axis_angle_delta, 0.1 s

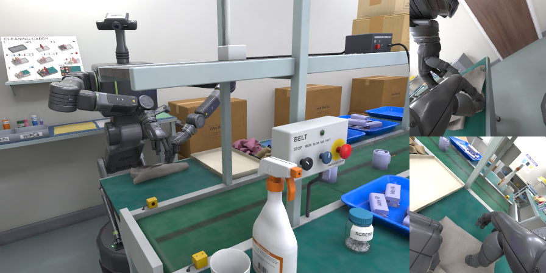R 440 4 83, 0 0 -100, 99 11 0, 72, tips 15 3 125, 24 90 125, 6 90 125, -10 41 66, -22 39 60. L 353 69 20, 8 -30 -95, -24 92 -31, 0, tips 15 -39 125, 24 -46 124, 8 -49 127, -11 -43 56, -22 -42 51. Base. Camera 1483 -398 461, -83 48 -27, 51 86 -5

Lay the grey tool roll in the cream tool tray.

right position: 0.0 -0.1 -0.3; rotation: 1.00 0.05 0.00 0.4; gripper: 7.4; thumb: 0.0 -0.2 0.0; index: 0.0 0.3 0.0; middle: 0.0 0.2 0.0; ring: 0.0 0.0 0.0; little: 0.0 0.0 0.0
left position: 0.0 0.0 0.0; rotation: -0.74 0.12 -0.67 0.8; thumb: 0.2 -2.2 -0.8; index: -0.3 0.7 -0.3; middle: -0.4 1.1 -0.6; ring: 0.0 0.0 0.0; little: 0.1 0.1 0.0
base: 0.0 0.0 0.0
